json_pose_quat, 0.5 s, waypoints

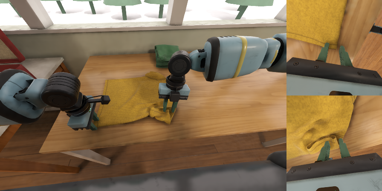R 441 -144 41, -25 4 -97, -16 -99 0, 27. L 406 184 27, 1 0 -100, -100 -1 -1, 31. Base. Head -5 50. Camera 218 -7 417, 64 -6 -77, -9 -100 0
{"right": {"position": [0.441, -0.144, 0.041], "rotation": [0.009, -0.989, 0.080, 0.126], "gripper": 0.027}, "left": {"position": [0.406, 0.184, 0.027], "rotation": [0.002, -0.709, 0.705, -0.002], "gripper": 0.031}, "base": [0.000, 0.000, 0.000], "head": [-0.089, 0.874]}

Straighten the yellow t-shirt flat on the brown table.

{"right": {"position": [0.439, -0.144, 0.023], "rotation": [0.009, -0.989, 0.079, 0.125]}, "left": {"position": [0.406, 0.184, 0.022], "rotation": [0.001, -0.706, 0.708, 0.003]}, "head": [-0.088, 0.869]}
